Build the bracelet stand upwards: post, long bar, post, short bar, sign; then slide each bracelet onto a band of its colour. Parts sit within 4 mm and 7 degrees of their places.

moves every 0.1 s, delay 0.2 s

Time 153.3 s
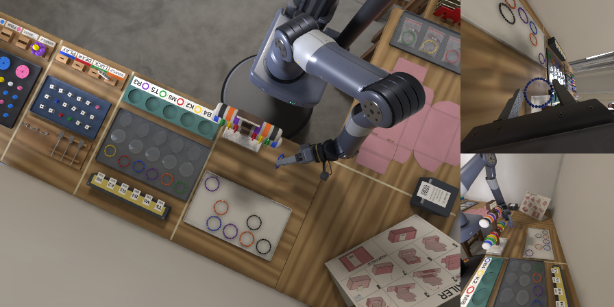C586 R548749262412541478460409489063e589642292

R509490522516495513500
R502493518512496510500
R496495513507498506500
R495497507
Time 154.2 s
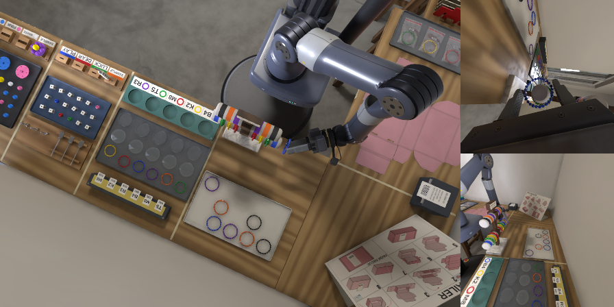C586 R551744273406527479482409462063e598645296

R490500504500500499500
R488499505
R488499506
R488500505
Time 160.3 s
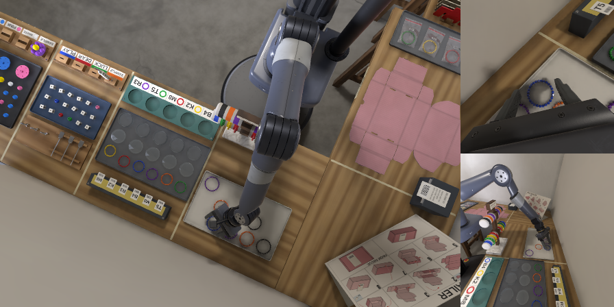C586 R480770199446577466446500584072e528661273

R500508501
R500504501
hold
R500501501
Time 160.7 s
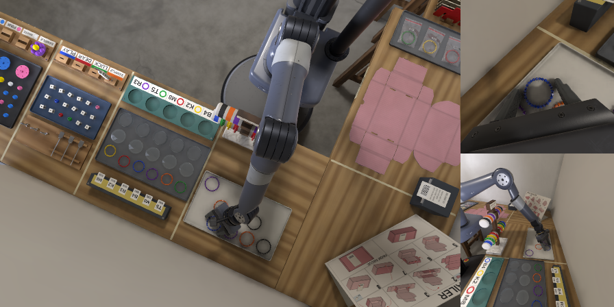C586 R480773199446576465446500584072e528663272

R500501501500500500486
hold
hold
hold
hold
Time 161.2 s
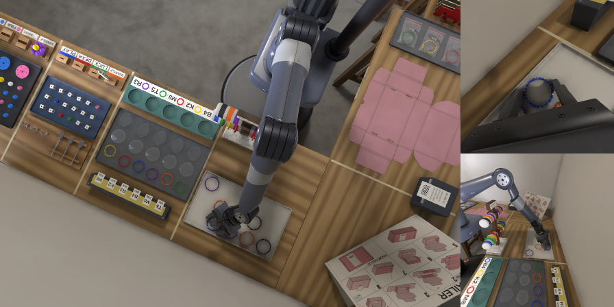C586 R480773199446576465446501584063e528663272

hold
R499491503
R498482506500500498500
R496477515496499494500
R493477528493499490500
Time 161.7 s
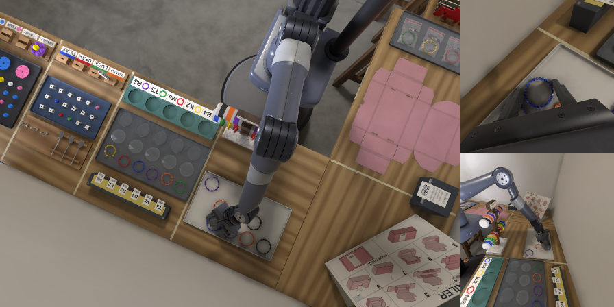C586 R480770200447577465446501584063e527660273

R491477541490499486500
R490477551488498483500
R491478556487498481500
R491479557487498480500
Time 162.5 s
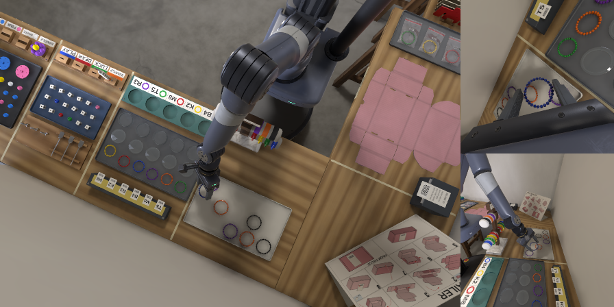C586 R473751241489577437455553572063e507632307

R491489562490498477500
R492492561490498478500
R493494562490498478500
R494495562489498478500
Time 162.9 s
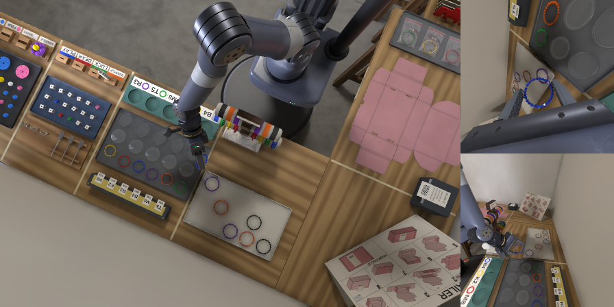C586 R470747268516565426475575561063e493632326

R498496562489499478500
R502497561489499478500
R507498553490498480500
R511499542491498483500
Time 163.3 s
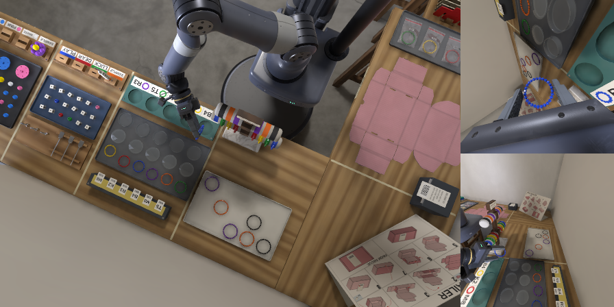C586 R470744295535543417501588547063e480640346

R513499527494498488500
R512500514497499493500
R508500505499499496500
hold
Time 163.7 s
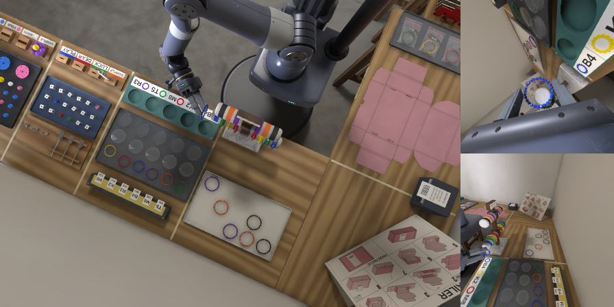C586 R475744308544527414518591538063e474647357

hold
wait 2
R500501499
hold
hold
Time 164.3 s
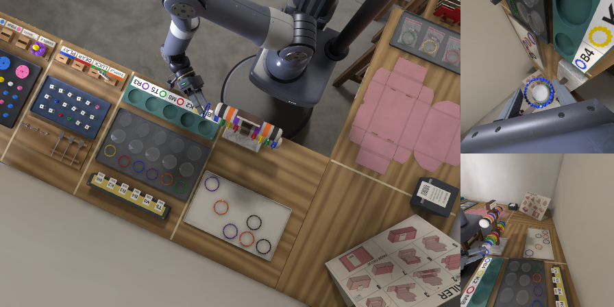C586 R475744308545527415519590538063e474648357

hold
R506499498
R511499496499501501500
R513499494
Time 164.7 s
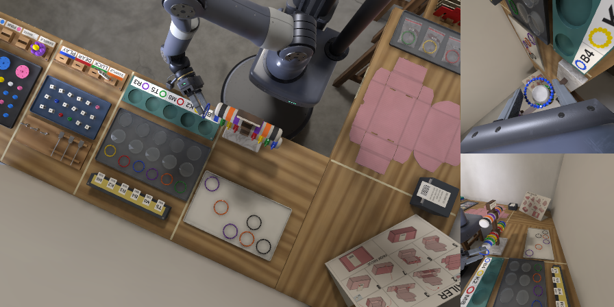C586 R476744308545527415519590538063e474648356

R513499494500500500500
R513499494
R513499495
R514500495
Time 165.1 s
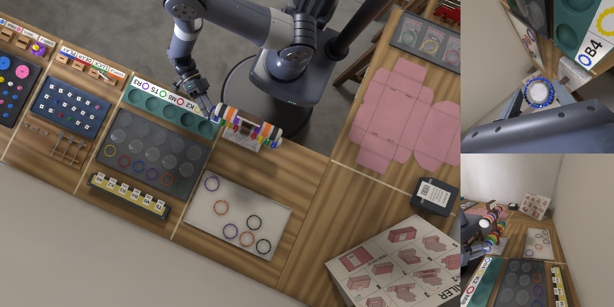C586 R482744305544526414518591538063e475646355

R513500495
R508500496
hold
hold
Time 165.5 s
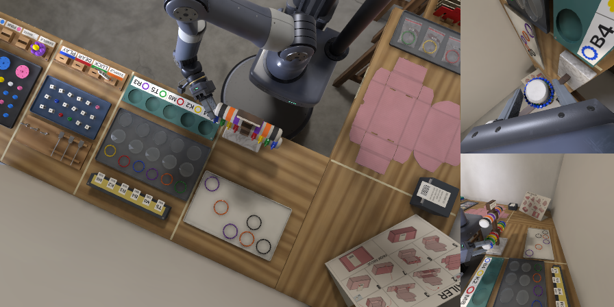C586 R486744303544526414518591538063e475645353

hold
R501499500500500500513
hold
hold
hold
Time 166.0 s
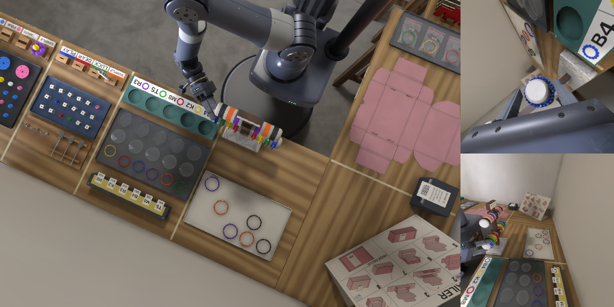C586 R486744303544526414518591538075e476645353

R495500503
R484500507500500501500
R479500504499498505500
R481499495498494512500
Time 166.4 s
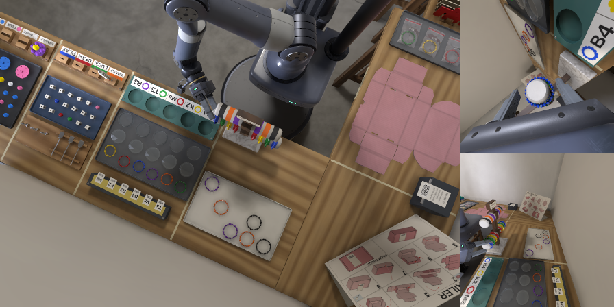C586 R482744305544527414517591537076e475646354

R486500484498491518496
R491500475497489522500
R496501469496487524500
R500502466496487525500
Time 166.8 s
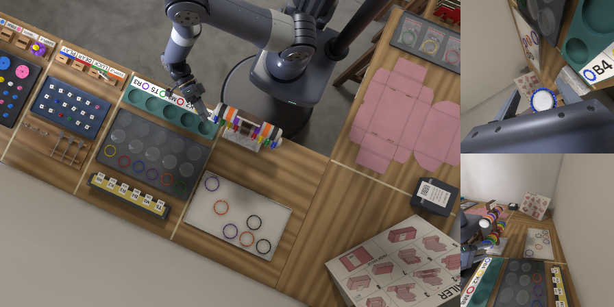C586 R476744299547535419491593535072e477644348

R503503465497487525500
R506503464497487525500
R507504464496487525500
R506505463496487525500
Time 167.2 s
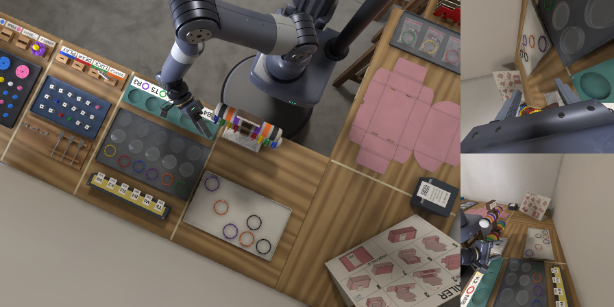C586 R478745281546551428446581523072e483639335

R505506462496486524500
R505506462496486524500
R505508462495487525500
R505510463495487525500
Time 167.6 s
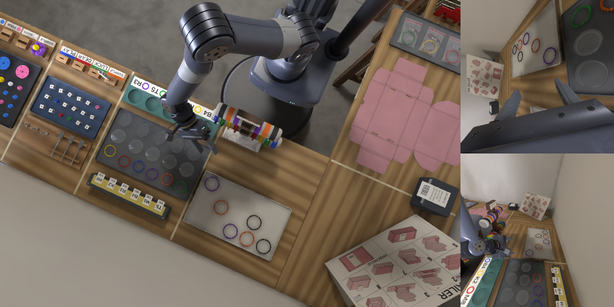C586 R479748266541562433420560506072e490637322

R503513464496486524500
R502516464497486524500
R501519466497487523500
R500521469497488521500
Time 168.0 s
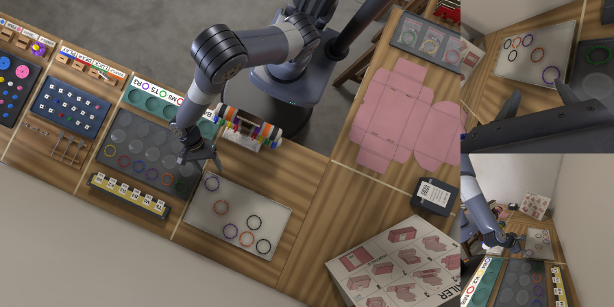C586 R481754249530572437405526485072e496638311

R500522476498490517500
R500519486499494511500
R500513494500498505500
hold
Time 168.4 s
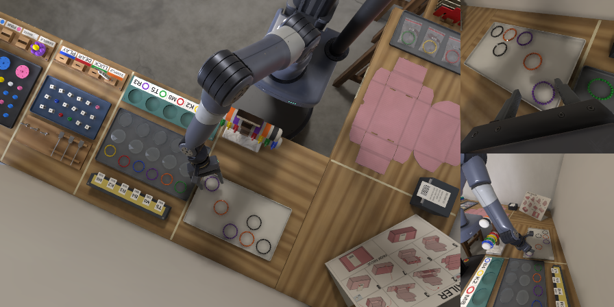C586 R480764238520576439405500470072e498644302

R500500500
hold
R500499501
hold
hold
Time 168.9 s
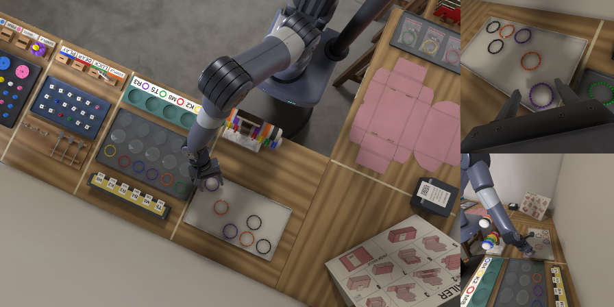C586 R480765238519577439405500470072e497645301

R500498502
hold
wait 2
R500506501499501501500
R500512502499502501500
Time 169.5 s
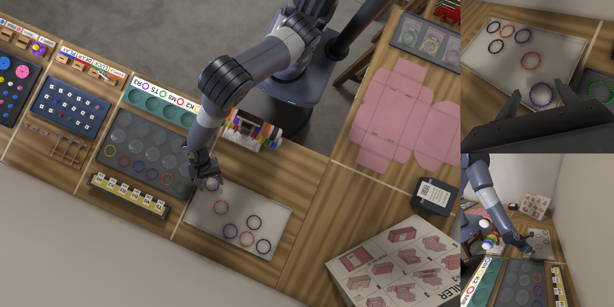C586 R480764238519577439405500470072e497645301

R500515502500502500500
R500515501
R500512501
R500510501
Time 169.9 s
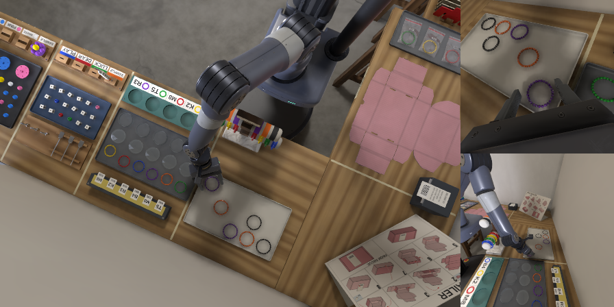C586 R480770238518576438404500472072e495649299

hold
hold
hold
R500500501500500500486
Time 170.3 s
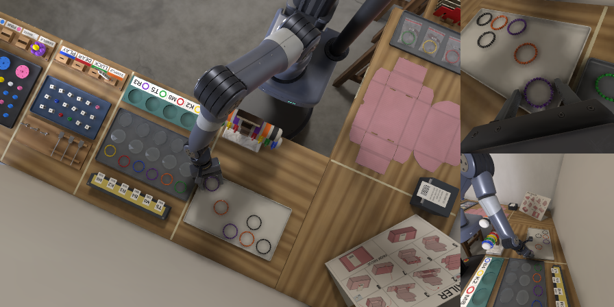C586 R480773238517576438404500472072e494651298

hold
hold
hold
hold
hold
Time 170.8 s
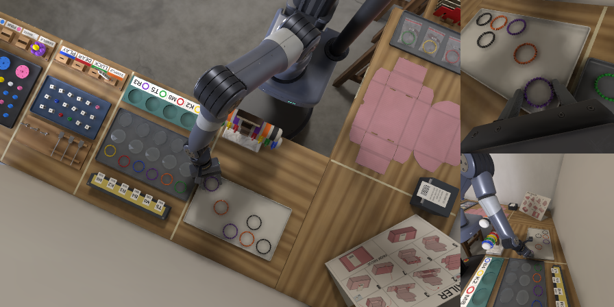C586 R480773239517576438404500473062e494651298

R501489501
R501479502500501499500
R501470508501504495500
R501466516503508489500
R500466523504512483500
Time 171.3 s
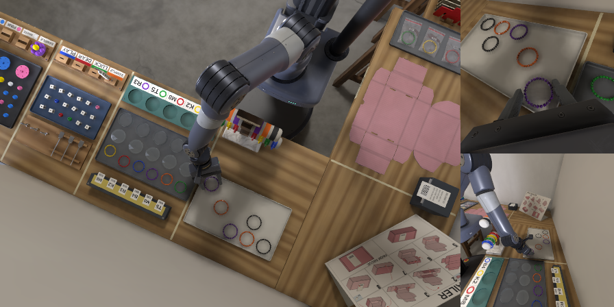C586 R480766240518576438403503475062e497645302

R500470529505515479500
R499472532505515478500
R497474533505515478500
R496475534506516478500
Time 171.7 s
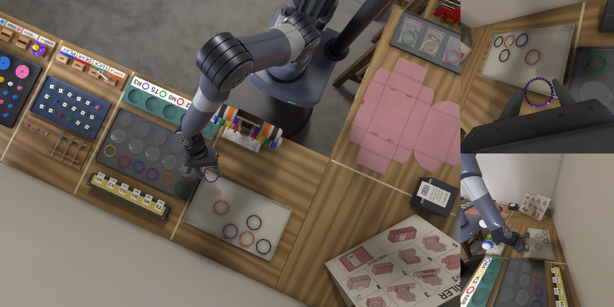C586 R480752252527574438405532496062e497635313

R495476534506516478500
R495476533506515478500
R496476533507515477500
R496476533507515477500
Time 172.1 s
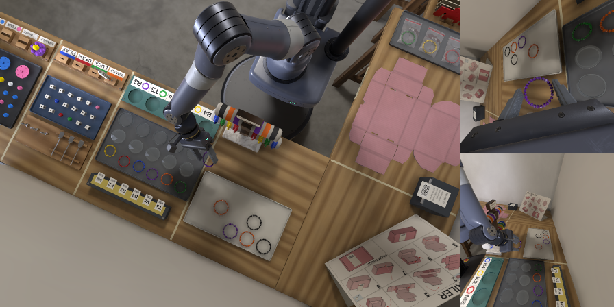C586 R478741267536568437423560521062e496630324

R496476534507515478500
R497477533507514478500
R499477533507514478500
R500477532508514478500
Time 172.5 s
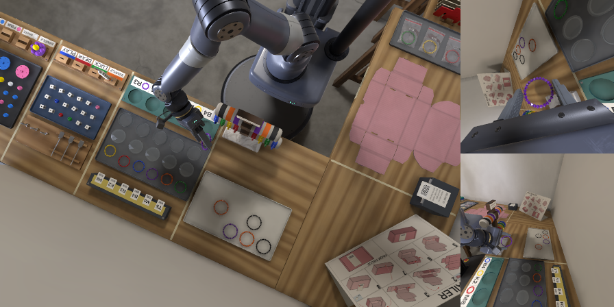C586 R476731282544561434455578543062e497626335

R501476532508515477500
R503476532508515477500
R505476531508514478500
R508478527507512479500
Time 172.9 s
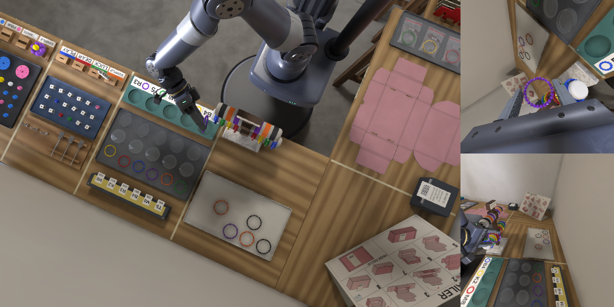C586 R477721296548553430494581558062e499623345

R510481522506510481500
R512486513505507487500
R512491506503504492500
R508496501501502496500
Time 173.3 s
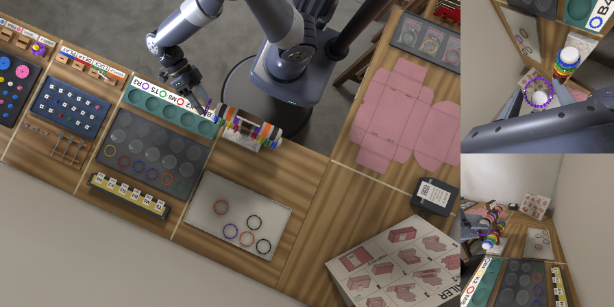C586 R482712306550546427526572564062e504619351

hold
hold
hold
hold
R501500499
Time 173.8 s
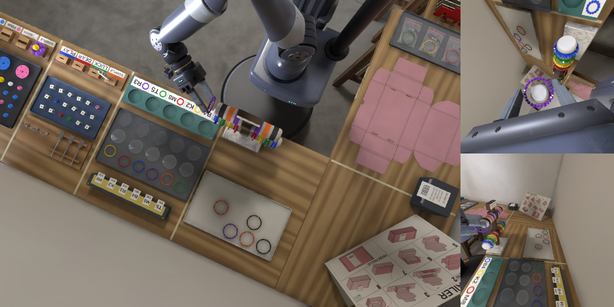C586 R483712306550545426529572564062e505619351

R501501499
hold
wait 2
R505498497501500500500
R510497495
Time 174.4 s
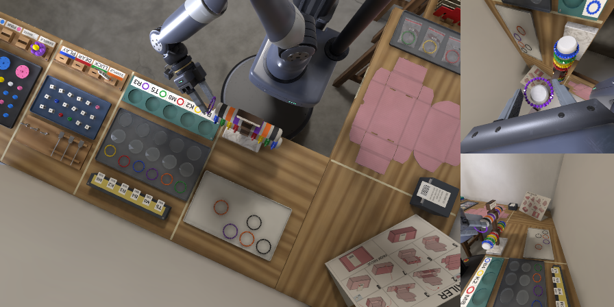C586 R483712305550545426529572564062e504619351

R512498494
R512499494
R513500494
R515500494
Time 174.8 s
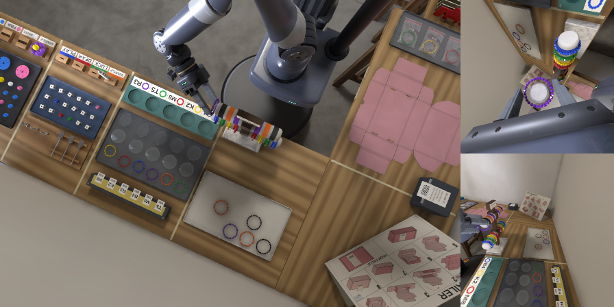C586 R487711303551546427529571564062e508617350

R518499493
R521499491
R522500491
R523500491
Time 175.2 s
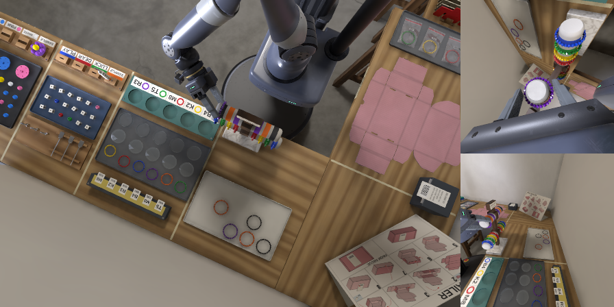C586 R495711299550546427529571564062e512615348

R520500492
R516499493
R509500496
hold
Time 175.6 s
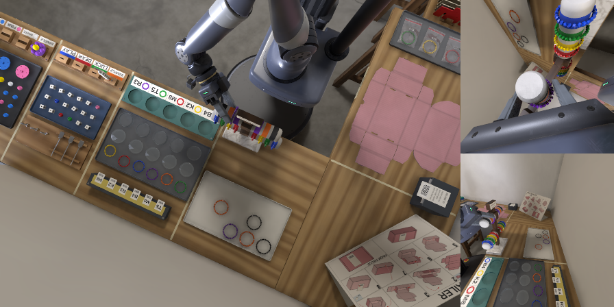C586 R504712296550546427529571564062e517613347

hold
hold
hold
R500499500501500500514
hold
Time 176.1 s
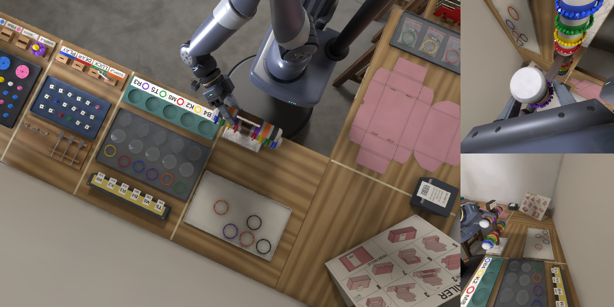C586 R504712295550546427529571564062e517613347

R500500500500500500500
R500500501
R499500501
R491500504
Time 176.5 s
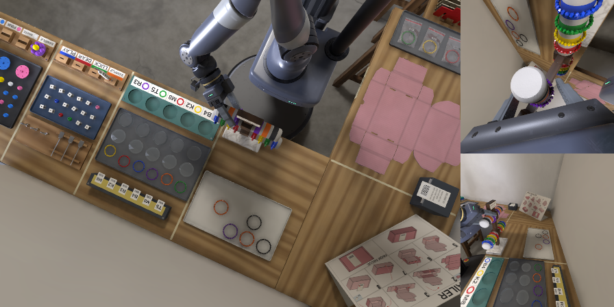C586 R504712295550546427529571565076e518612347

R481500509
R473499512
R470500513
R470501511499499501500
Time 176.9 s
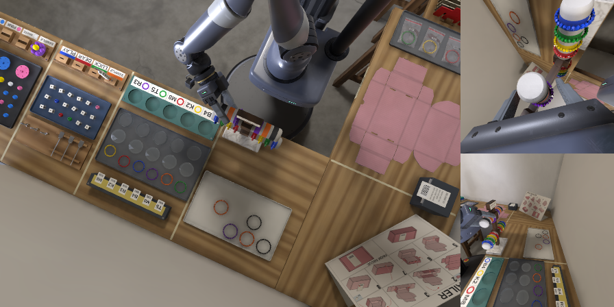C586 R497711299550546427529571565076e514614348

R472503506498497503500
R478508494496494508500
R485513481494491513496
R490516471492487517500
